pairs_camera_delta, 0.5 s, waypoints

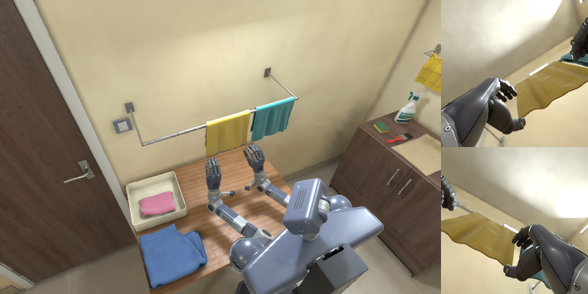R 142 17 1409, -54 -83 16, 21 -32 -93, 52, tips 15 13 124, 21 80 125, 4 80 125, -12 80 122, -28 83 109. L -39 78 1351, -23 -94 26, -21 31 93, 52, tips 15 -13 124, 21 -80 125, 4 -80 125, -13 -81 121, -28 -83 110. Base. Camera 2159, 0 -70 -72

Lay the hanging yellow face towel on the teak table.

R: position x=+1 y=-13 z=-5 rotation rx=+4.0 ry=-1.3 rz=+1.3 grip=+1 thumb thumb_x=+0 thumb_y=+0 thumb_z=+0 index index_x=+0 index_y=+0 index_z=+0 ring ring_x=+0 ring_y=+0 ring_z=+0 little little_x=+0 little_y=+0 little_z=+0 | L: position x=+2 y=-14 z=-3 rotation rx=+3.6 ry=-0.9 rz=+1.5 grip=+1 thumb thumb_x=+0 thumb_y=+0 thumb_z=+0 index index_x=+0 index_y=+0 index_z=+0 ring ring_x=+0 ring_y=+0 ring_z=+0 little little_x=+0 little_y=+0 little_z=+0 | base forward=+0 left=+0 turn_left=+0.0
